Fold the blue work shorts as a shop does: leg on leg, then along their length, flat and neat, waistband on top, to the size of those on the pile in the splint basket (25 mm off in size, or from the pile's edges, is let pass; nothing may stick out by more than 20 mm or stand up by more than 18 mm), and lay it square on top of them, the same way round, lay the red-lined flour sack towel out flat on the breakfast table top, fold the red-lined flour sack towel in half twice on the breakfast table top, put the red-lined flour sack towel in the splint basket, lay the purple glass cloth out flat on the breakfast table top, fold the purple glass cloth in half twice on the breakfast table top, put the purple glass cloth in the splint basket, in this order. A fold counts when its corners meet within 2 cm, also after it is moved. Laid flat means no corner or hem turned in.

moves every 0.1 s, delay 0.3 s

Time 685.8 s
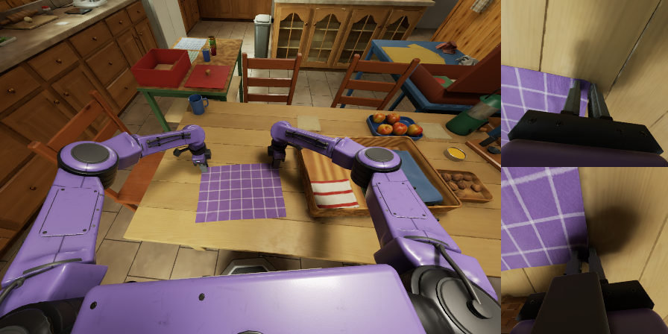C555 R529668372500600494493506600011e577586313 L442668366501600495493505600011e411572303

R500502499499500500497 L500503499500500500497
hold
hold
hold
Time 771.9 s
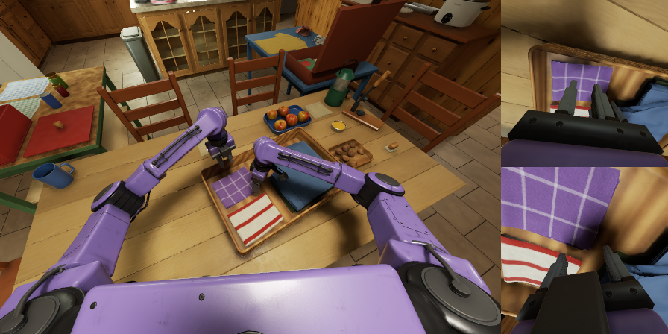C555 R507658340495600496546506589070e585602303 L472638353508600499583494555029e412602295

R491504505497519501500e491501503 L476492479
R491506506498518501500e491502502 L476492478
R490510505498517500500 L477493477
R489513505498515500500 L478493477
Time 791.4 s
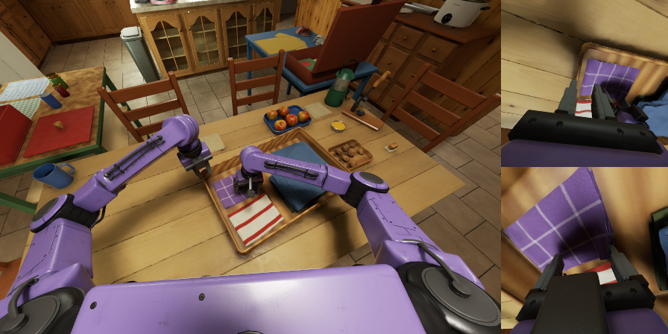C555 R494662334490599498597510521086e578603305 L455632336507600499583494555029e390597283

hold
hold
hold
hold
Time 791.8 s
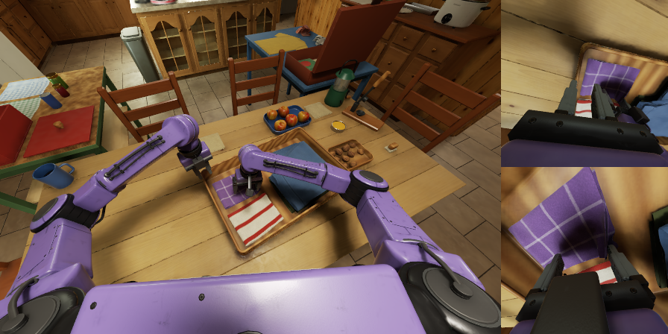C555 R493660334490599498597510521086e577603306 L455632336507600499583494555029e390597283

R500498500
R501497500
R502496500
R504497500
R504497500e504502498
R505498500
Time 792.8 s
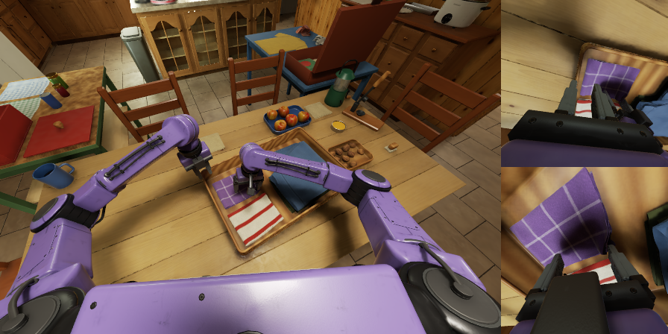C555 R494659334490599498597511521086e578602306 L455632336507600499583494555029e390597283

R508499498500488500500
R508499500500487500500
R508499500500486500500e505501498
R508499501500486500500e504503497
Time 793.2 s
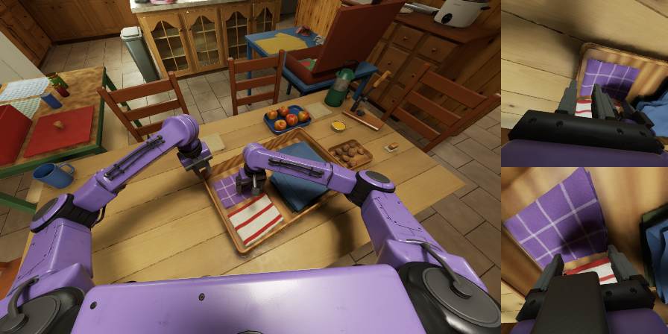C555 R497659334490599497595511528086e581602305 L455632336507600499583494555029e390597283

R507498500500488500500
R506497500500490500500
hold
hold
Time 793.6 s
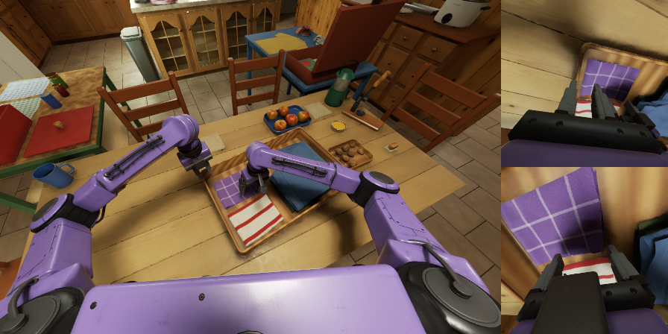C555 R500658334490599496589511544086e583602304 L455632336507600499583494555029e390597283

hold
R498499500501499498500
R497497501503499496500
R496496501504498494500
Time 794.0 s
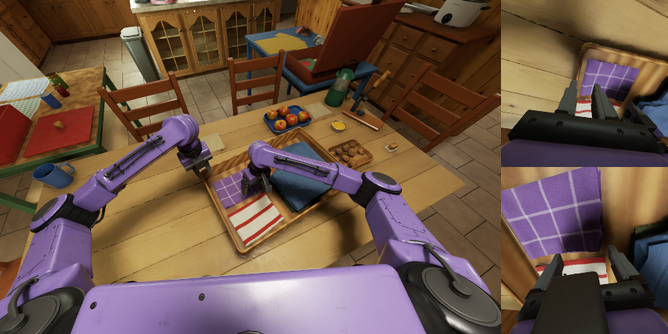C555 R501657334491599495585511551086e584602304 L455632336507600499583494555029e390597283

R497496501504499494500
R498497500
R499498500501500498500
hold
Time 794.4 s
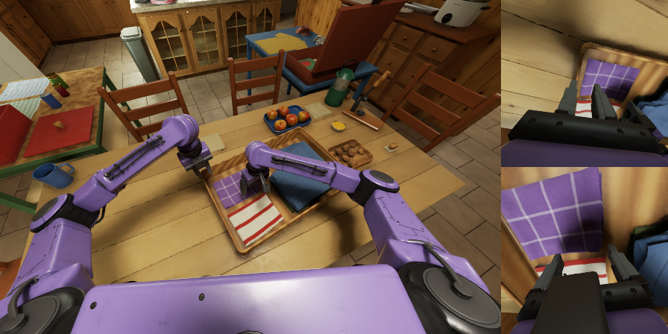C555 R501657334494600497585506553086e582601305 L455632336507600499583494555029e389597283

R500500500
hold
R500500500500500500492
R499500500501500499500
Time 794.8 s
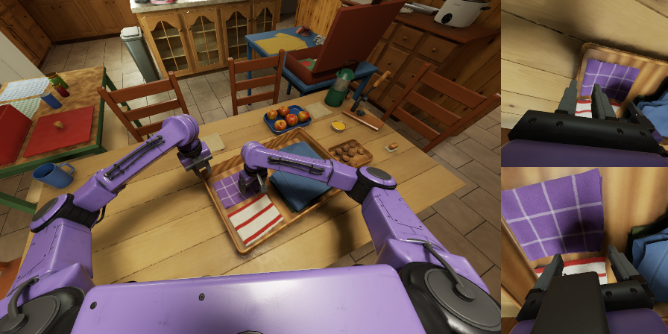C555 R500656334498600499585502553086e580600307 L455632336507600499583494555029e389597283

R498500499501500498492
R497501499
R496502499500500499492
R496504499
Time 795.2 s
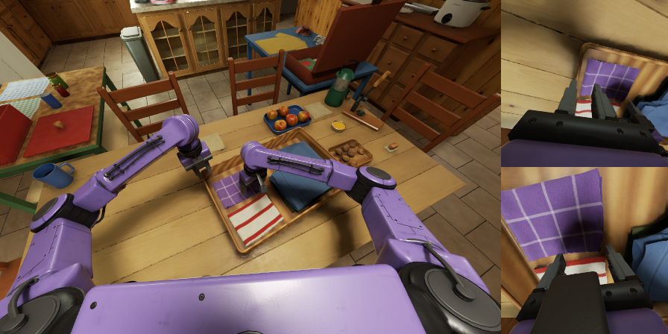C555 R500656334498600499585502553078e580599307 L455632336507600499583494555029e390597283

R497506499500500500492
R498508499e498507497
R499510499500500500492
R500510500
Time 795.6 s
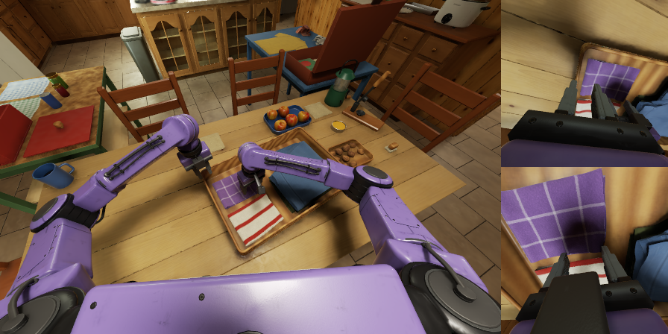C555 R499657334500600500585500553055e578599307 L455632336507600499583494555029e390597283

R501510501500500500492
R502509502
R503508501500500500492
R503507501
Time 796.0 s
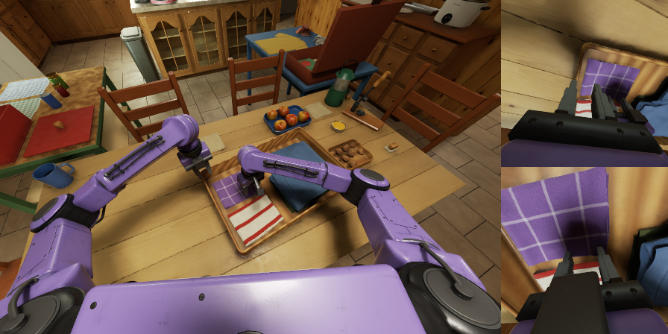C555 R498660334500600500585500553039e577602306 L455632336507600499583494555029e390597283

R503507502500500500492
R503506502
R503505502500500500496
R503506501
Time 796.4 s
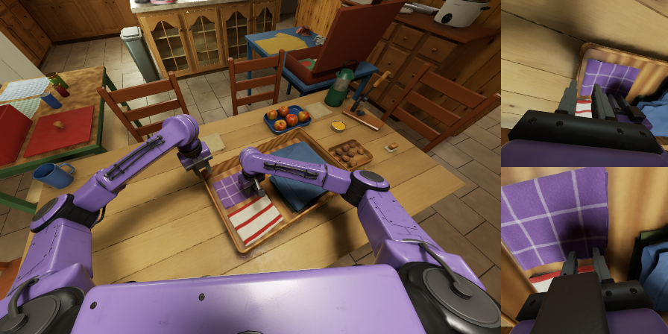C555 R499663334500600500585500553023e578603306 L455632336507600499583494555029e390597283

R503505502
R502504501
R502503501e501505497
hold
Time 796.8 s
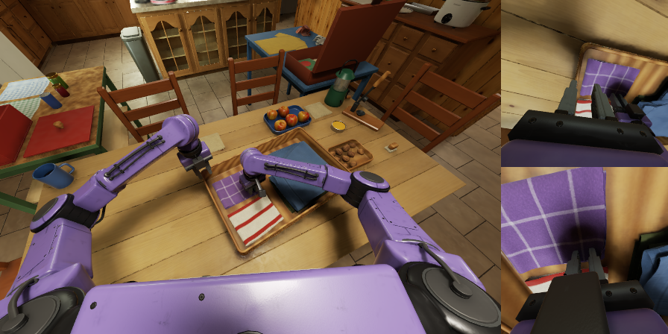C555 R500665335500600500585500553019e578603305 L455632336507600499583494555029e390597283

R501502501
hold
hold
hold
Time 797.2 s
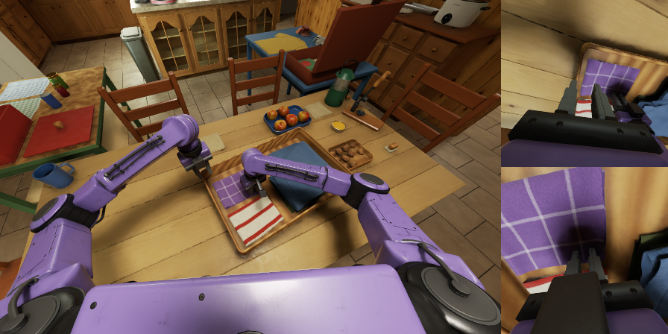C555 R501666336500600500585500553019e578604305 L455632336507600499583494555029e390597283

R500502500500500500492
hold
hold
hold
hold
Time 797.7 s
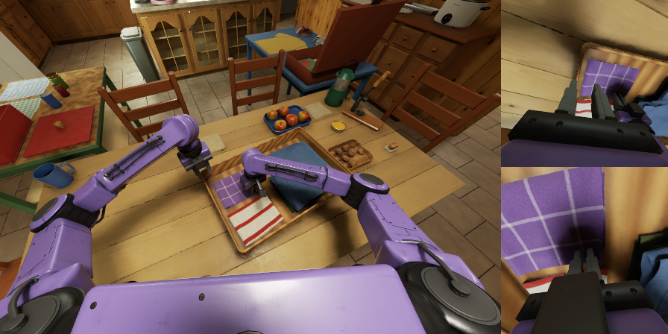C555 R501666336500600500585500553011e578604305 L455632336507600499583494555029e390597283

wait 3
R501502500
hold
R502501501
R503501501
R503499501
R502497501
R501493501
R501489500
R500486500
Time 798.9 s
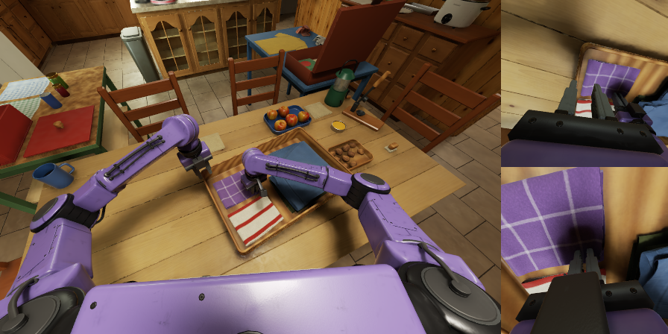C555 R501666336500600500585500553011e579604305 L455632336507600499583494555029e390597283

R500485500
R501485500e502495502
R502486501
R504488502
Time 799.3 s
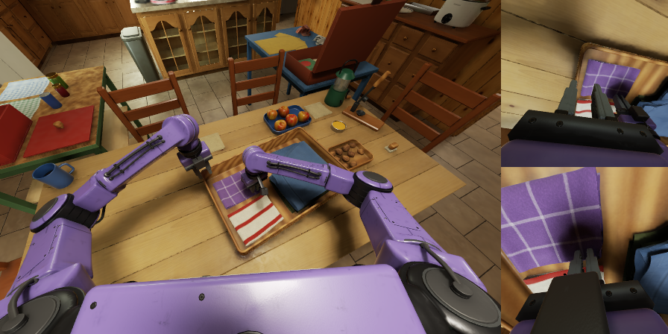C555 R502663336500600500585500553011e580602305 L455632336507600499583494555029e390597283

R504491503
R504495502
hold
hold
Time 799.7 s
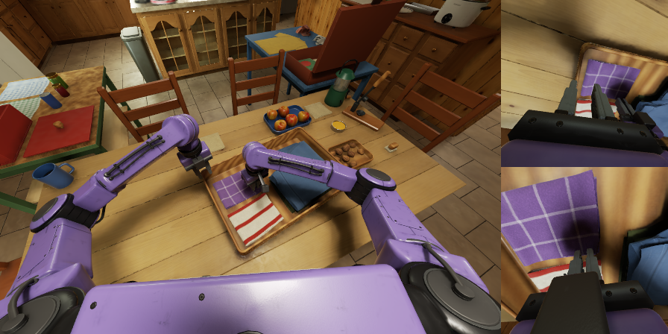C555 R502658336500600500585500553011e581600306 L455632336507600499583494555029e390597283

hold
R501503501499500501509
R503505502499500503500
R503508503498500504500
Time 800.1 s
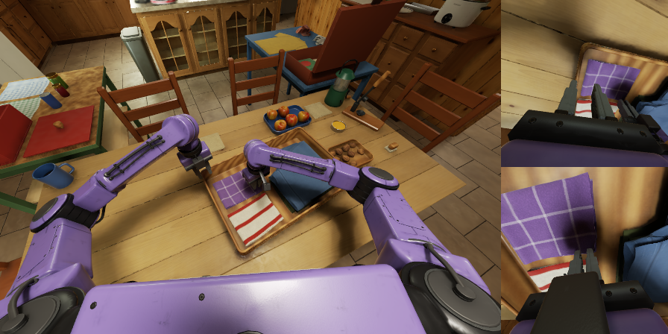C555 R503656337500600500585500553011e581599306 L455632336507600499583494555029e390597283

R503508502498500504500
R502508502
R502507501
R502507501
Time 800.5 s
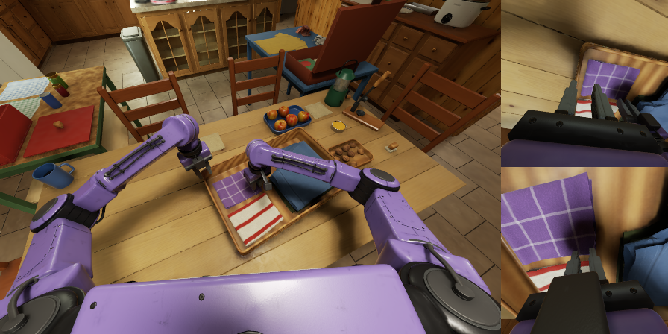C555 R504658338498600499585503553020e583600305 L455632336507600499583494555029e390597283

R502506501
R503506502e500506497
R503505502
R503506501
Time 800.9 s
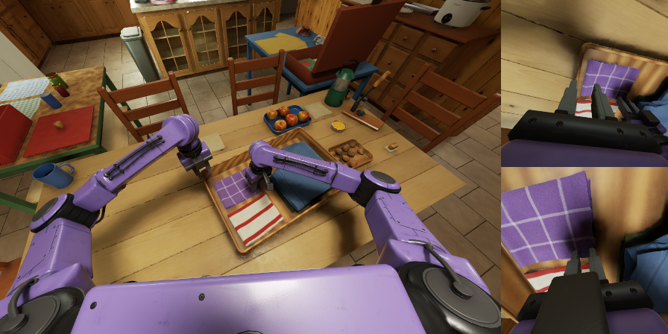C555 R505661338495600497585505553020e583601305 L455632336507600499583494555029e390597283

R502506501
R502506501
R501505501
R501505501
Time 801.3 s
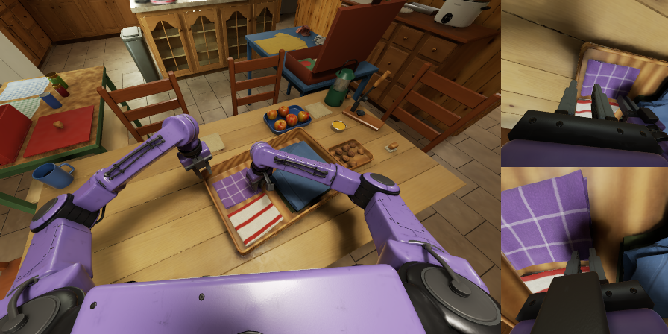C555 R506662339495600497585505553020e583603304 L455632336507600499583494555029e390597283

R501505501
R500505500
R500504500
R500503500
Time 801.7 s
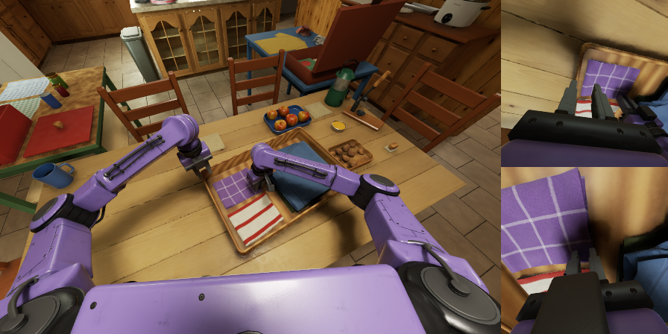C555 R506665339496600497585505553020e583604303 L455632336507600499583494555029e390597283

R500503500
hold
hold
R501503499500500499500
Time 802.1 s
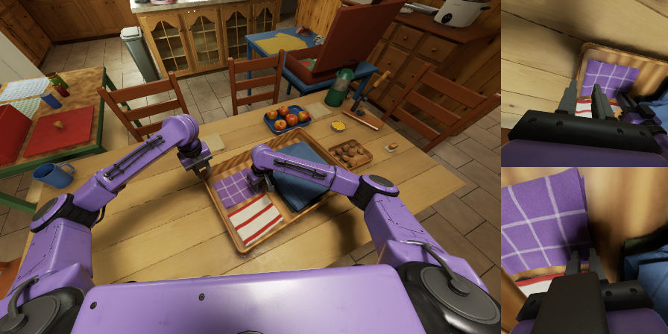C555 R506666339495600497585505553020e583604303 L455632336507600499583494555029e389597283

R501503499501500498500
R501503498502500497500
R501503498502500497500
R501503498501500497500
R501503498
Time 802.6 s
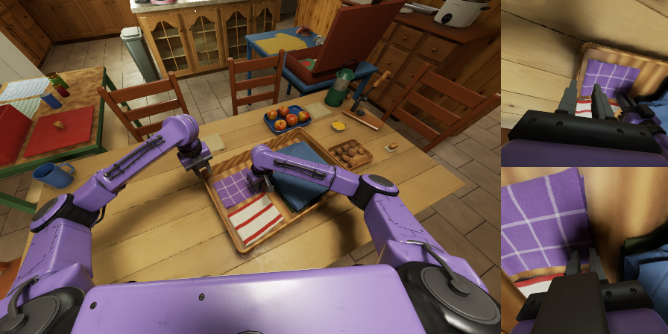C555 R506666339496600498585504553020e583604303 L455632336507600499583494555029e390597283

R501503498
hold
hold
hold
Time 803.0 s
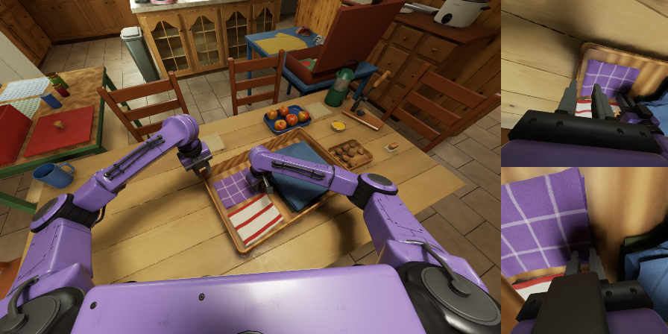C555 R506666339500600500585500553020e583603304 L455632336507600499583494555029e390597283

R501503499500500500492
hold
hold
hold
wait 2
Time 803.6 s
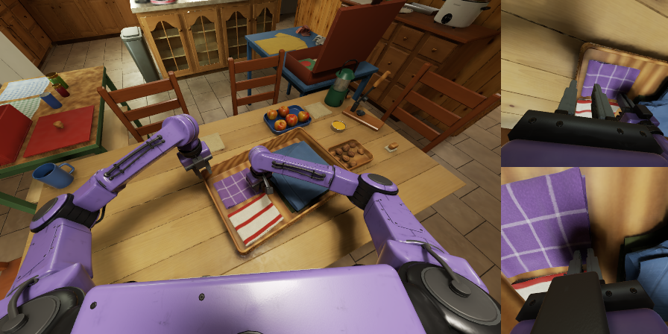C555 R506666339499600500585500553013e583603304 L455632336507600499583494555029e390597283

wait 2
R502503500499500500508
hold
R503503501499500501500
R502503501499500501500
R502504501
hold
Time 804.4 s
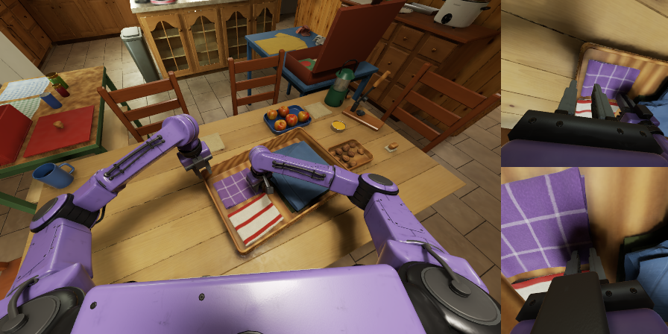C555 R507666339499600500585501553020e583603304 L455632336507600499583494555029e390597283

hold
R502504500500500500492
hold
R501504500
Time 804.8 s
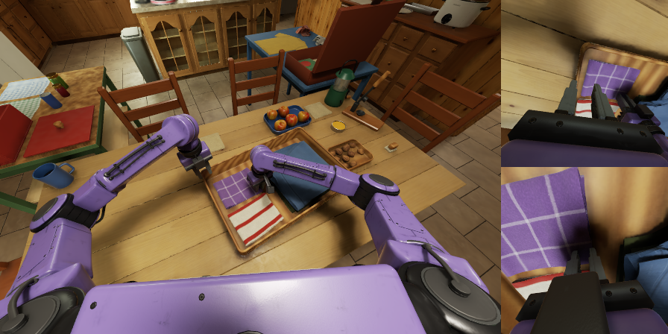C555 R507666339498600499585502553020e583603304 L455632336507600499583494555029e390597283

hold
hold
hold
hold
hold
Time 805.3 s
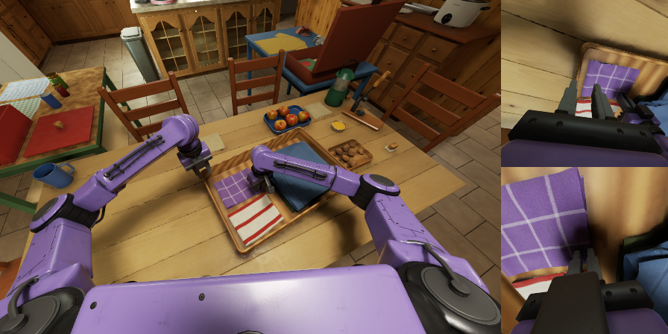C555 R507666339497600499585503553013e584603304 L455632336507600499583494555029e390597283

R501502500
R501500500e499503499
R501497500
R501493500
R501489500
R501487501
R501486502
R503485503
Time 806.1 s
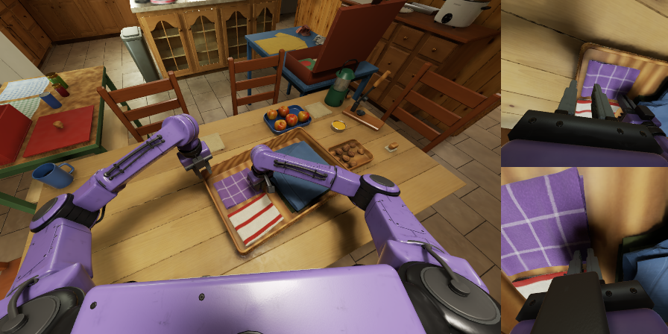C555 R507665339498600499585502553012e584603303 L455632336507600499583494555029e390597283

R505485505e502494502
R506486506e503495501
R507489506e503497500
R506492505
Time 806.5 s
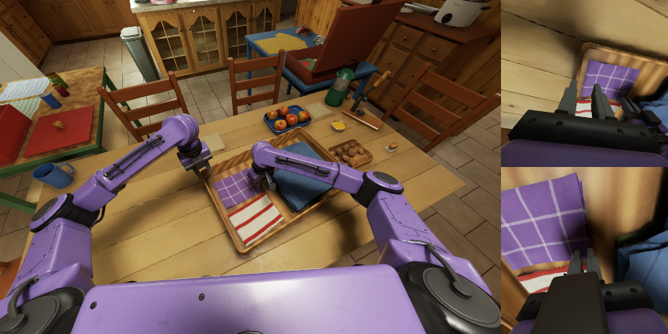C555 R508660339498600499585502553012e585601304 L455632336507600499583494555029e390597283

R504495503
hold
hold
R500500500
